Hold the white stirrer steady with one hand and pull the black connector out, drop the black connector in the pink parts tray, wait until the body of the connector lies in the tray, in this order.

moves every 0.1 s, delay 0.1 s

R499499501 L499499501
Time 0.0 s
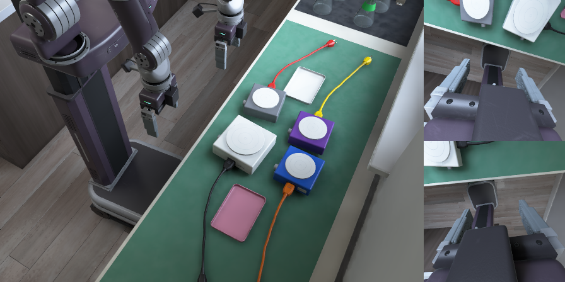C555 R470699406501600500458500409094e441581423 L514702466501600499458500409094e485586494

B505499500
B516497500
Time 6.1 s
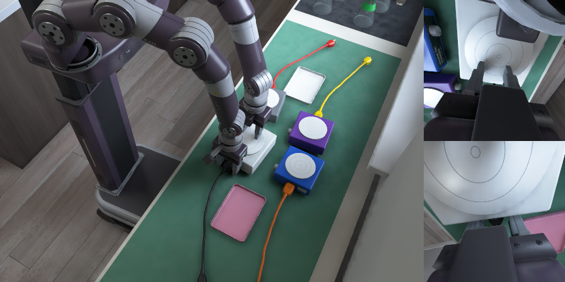C555 R515767412500600499582500442048e489647418 L532755435501600499419501558040e507639464

R500499499500500500466
R499499500
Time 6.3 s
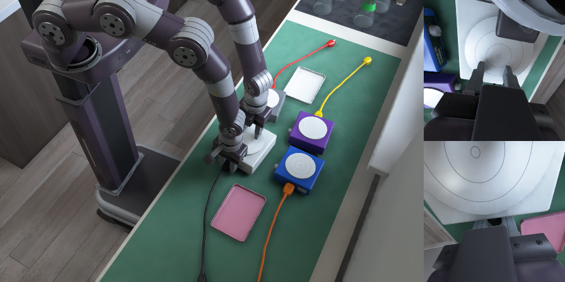C555 R515767412500600499582500442027e489647418 L532755435501600499419501558039e507639464

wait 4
R497499498
R496499495
R493499491
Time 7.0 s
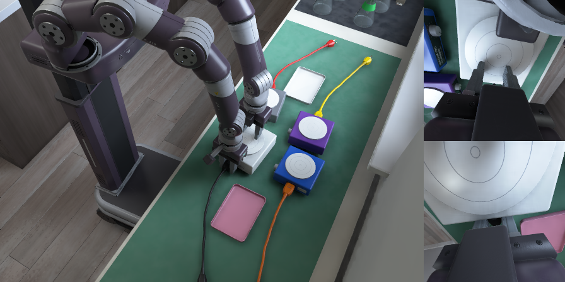C555 R515767412500600499582499442027e489647418 L532755435501600499419501558039e507639464

R489499487
R486499482
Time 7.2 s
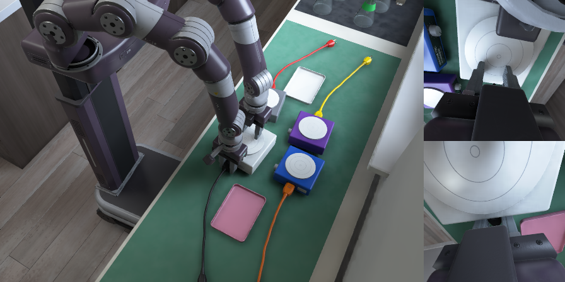C555 R515767411501600499582499443027e489646417 L532755435501600499419501558039e507639464

R485499480
R488496484
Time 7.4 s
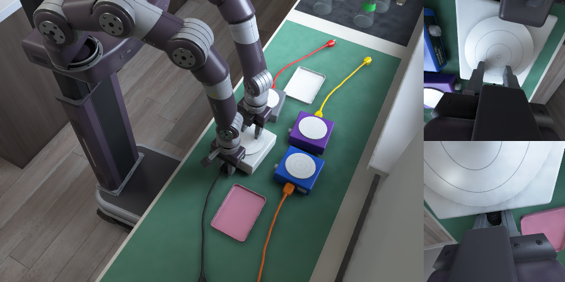C555 R512767407500600499582500442027e487646414 L532755435501600499419501558039e507639464

R493492490500500500500
R496484493 L498508501
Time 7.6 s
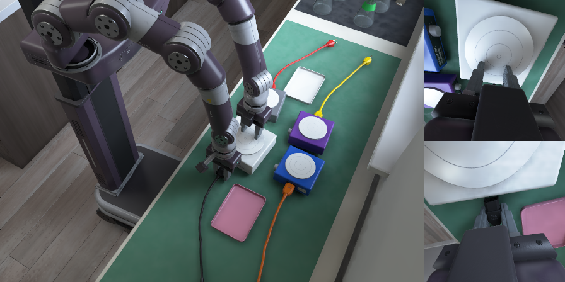C555 R509766404500600499582500442027e486644412 L532755435501600500419501558039e507639464

R497477495
R498478497
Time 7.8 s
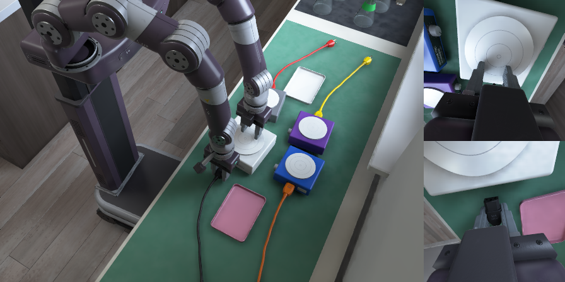C555 R509762403500600499582499442027e486639411 L532755435501600499419501558039e507639464

R499484499
R500492500
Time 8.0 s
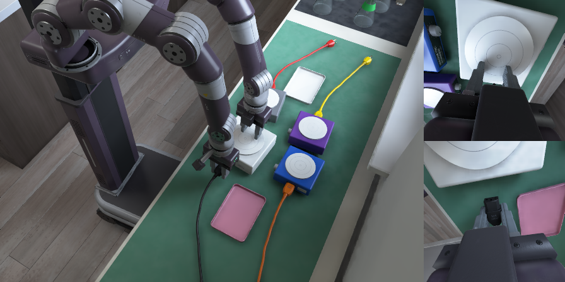C555 R508758403500600499582499442027e485636411 L532755435501600499419501558039e507639464

hold
hold
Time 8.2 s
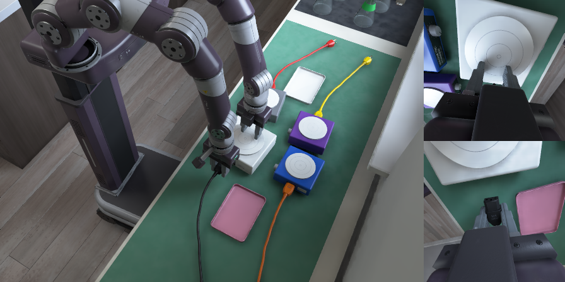C555 R508757403500600499582500442027e485635411 L532755435501600499419501558039e507639464

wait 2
R500500499
R501500498
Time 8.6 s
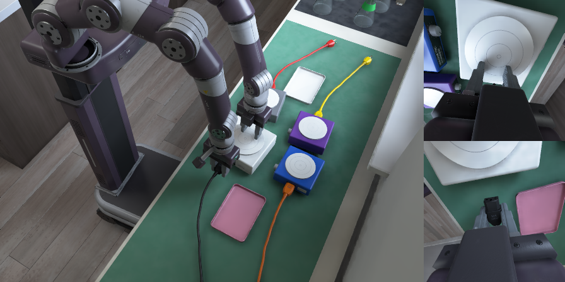C555 R508757403500600499582500442027e485635411 L532755435501600499419501558039e507639464

hold
R500500500
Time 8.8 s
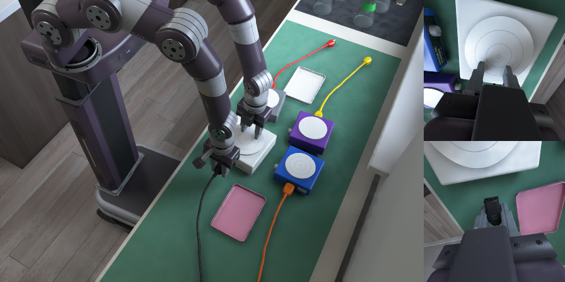C555 R509757402500600499582500442027e485635411 L532755435501600499419501558039e507639464

hold
hold
R507500490500506500500 L498497502
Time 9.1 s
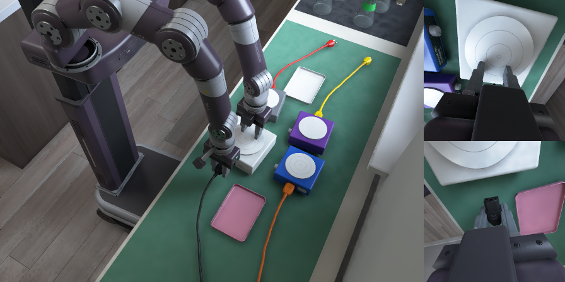C555 R509757403500600499582500442027e485636411 L532755435501600499419501558039e507639464

R516500479500514500500 L498485502501500501540
R523499468500521500500 L499467504
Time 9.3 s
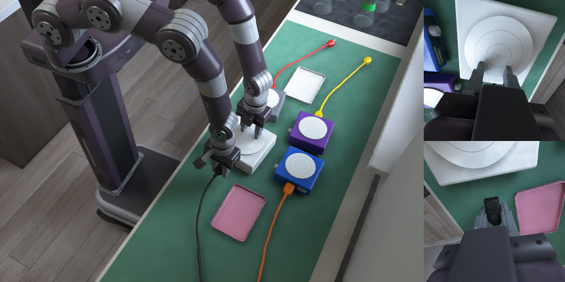C555 R510757401500600500580500440027e485636410 L532755436500600500419500559040e507639464

R526499463499525500500 L497456511500500500540
R526504464499525499500 L497455520500501500522
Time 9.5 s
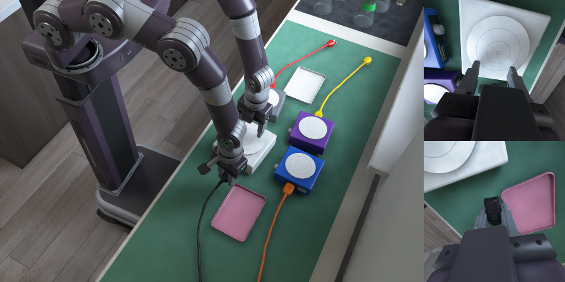C555 R517757392499600500566501425027e485641405 L532747436500600500419500559082e506627466

R524511468499522499500 L497460526
R516517479499514499500 L498470524
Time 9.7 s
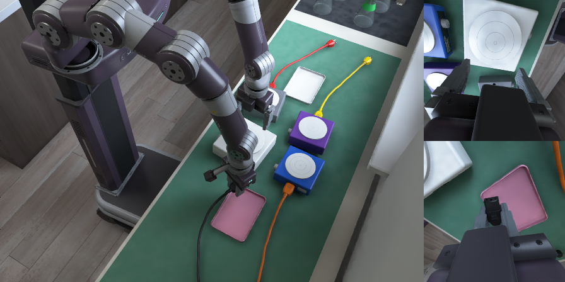C555 R522759384499600501551501414027e485648401 L532737441500600499419501559094e506618470

R509518489499508499500 L498480519
R503512496 L498489511
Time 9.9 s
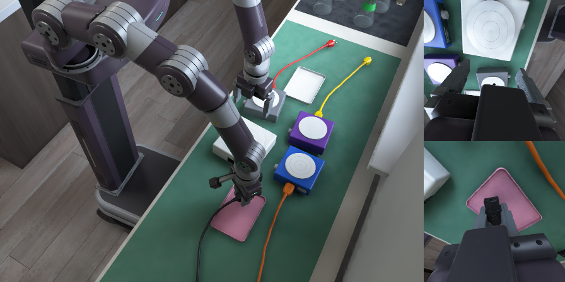C555 R525761380499600501545501411027e484652401 L532733444500600499419501559094e506615471

hold
L499499502
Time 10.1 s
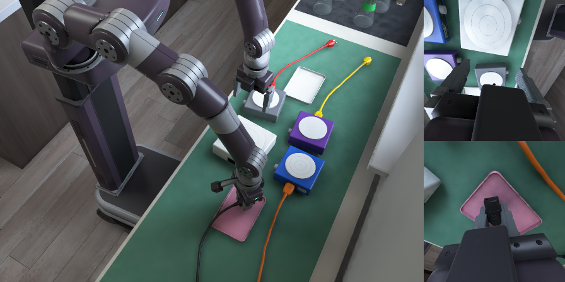C555 R526764379500600500542500409027e484656401 L532730447500600500419500559094e505612473

hold
hold
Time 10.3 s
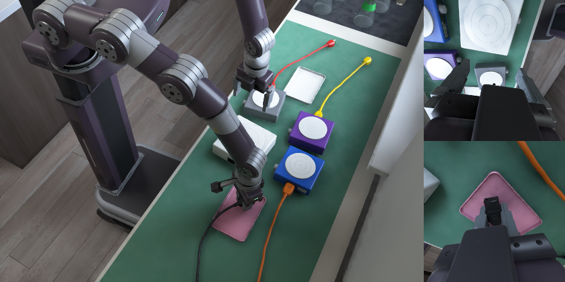C555 R526765379500600500542500409027e484656401 L531730447500600500419500559094e506612473

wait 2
R499499502
hold
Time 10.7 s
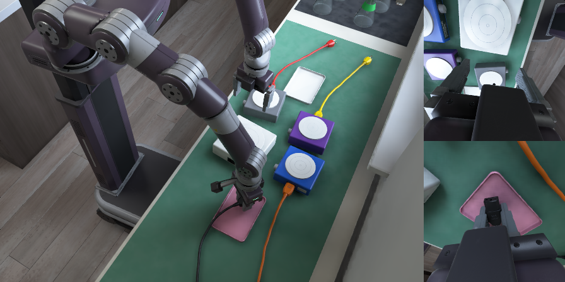C555 R526765379500600500542500409027e484656401 L532730447500600500419500559094e506612473

hold
hold
R499504501
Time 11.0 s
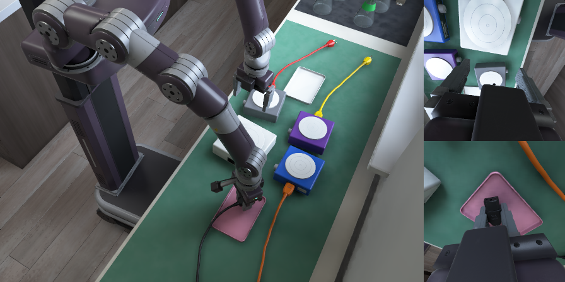C555 R526765379500600500542500409027e484656401 L532730447500600500419500559094e506612473

R498508501500500500517
R499506501
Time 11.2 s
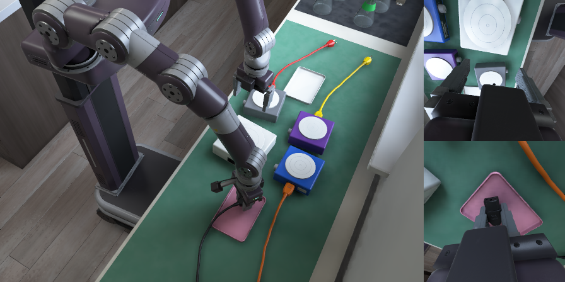C555 R526766380500600500542500409029e484658401 L531730447500600500419500559094e506613473

R499501501
hold
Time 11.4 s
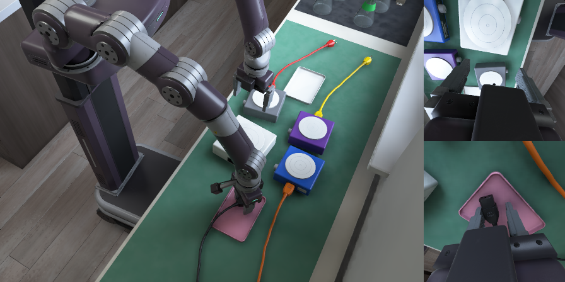C555 R526767380500600500542500409044e484659401 L532730447500600500419500559094e506612473

R499497501
R500489501
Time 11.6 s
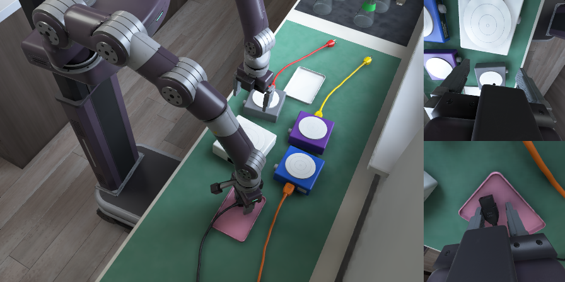C555 R526767380500600500542500409044e484659401 L531730447500600500419500559094e506613473

R499479501500500500521
R496466502
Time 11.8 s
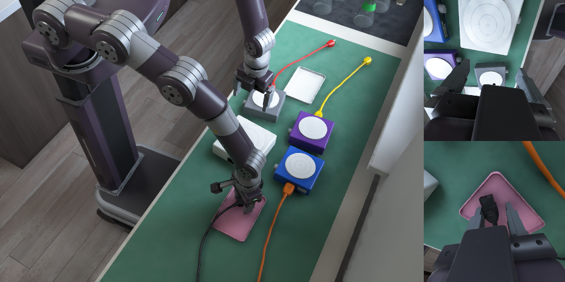C555 R526766380500600500542500409044e484657401 L532730447500600500419500559094e506613473

R492457505500500500539
R486455508
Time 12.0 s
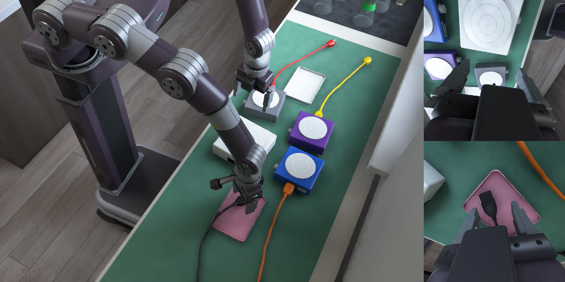C555 R525757380501600500542500409079e484643401 L532730447500600500419500559094e506613473

R480459511
R479467511
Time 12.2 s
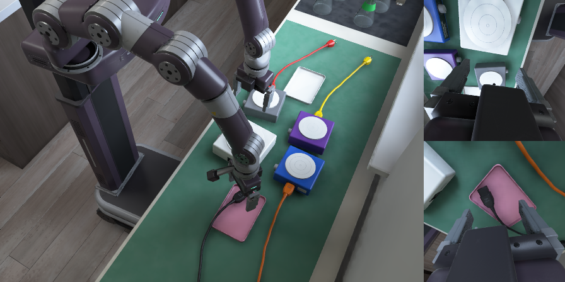C555 R523750381501600500542499409094e484638401 L532730447500600500419500559094e506613473

R483478510
R490488506
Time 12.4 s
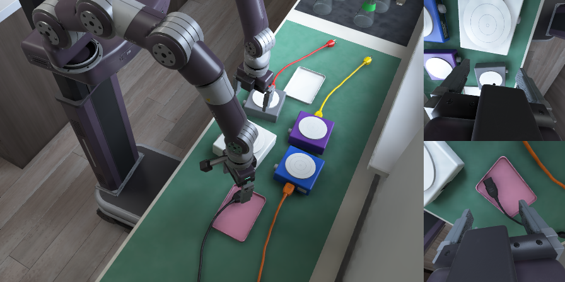C555 R517741384501600499542499409094e481626402 L531730447500600500419500559094e506613473

hold
hold
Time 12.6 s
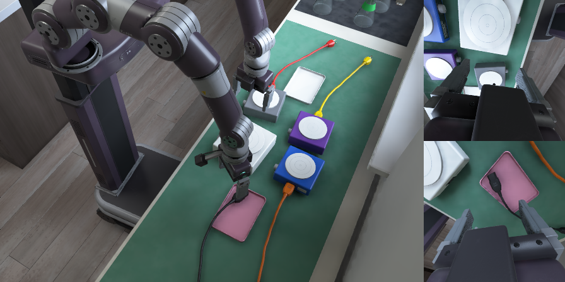C555 R516739385501600500542499409094e481625403 L531730447500600500419500559094e506613473

hold
hold
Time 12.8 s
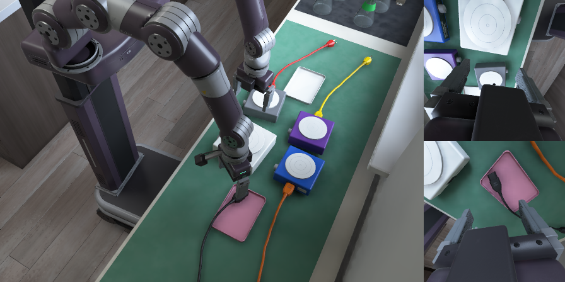C555 R516740385500600500542500409094e481625402 L532730447500600500419500559094e506613473

R498499501
hold
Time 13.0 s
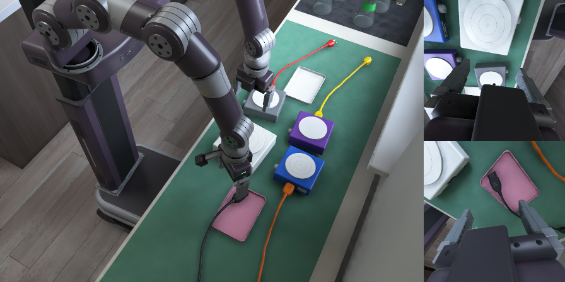C555 R516740385500600500542500409094e481625402 L532730447500600500419500559094e506613473

hold
hold
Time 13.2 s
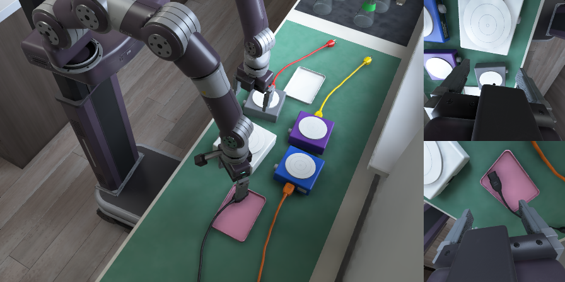C555 R516740385500600500542500409094e481625402 L531730447500600500419500559094e506613473

hold
hold
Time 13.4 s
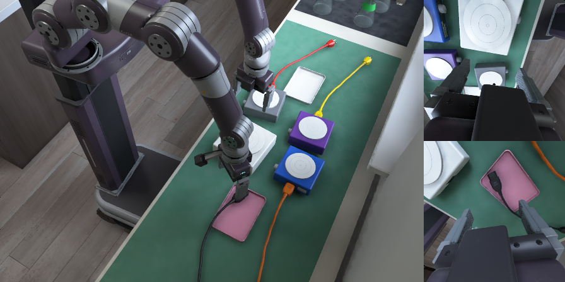C555 R516740385500600500542500409094e481625402 L532730447500600500419500559094e506613473

hold
hold
